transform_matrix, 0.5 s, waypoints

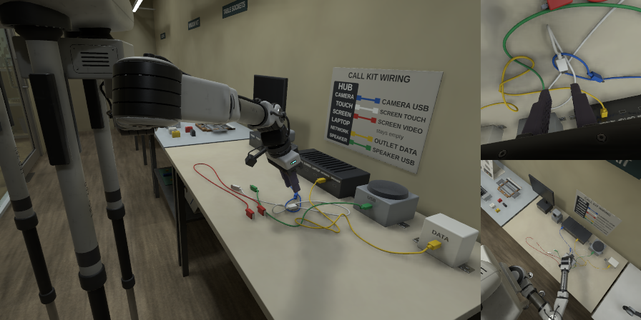R 657 -97 89, 41 7 -91, -17 99 0, 28. Base. Camera 331 -759 425, 23 91 -34, 97 -24 2
matrix: -0.896 -0.171 0.409 0.657 -0.154 0.985 0.075 -0.097 -0.416 0.004 -0.909 0.089; gripper: 0.028
base: 0.000 0.000 0.000

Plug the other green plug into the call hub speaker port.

matrix: -0.898 -0.172 0.405 0.655 -0.154 0.985 0.077 -0.090 -0.412 0.007 -0.911 0.049
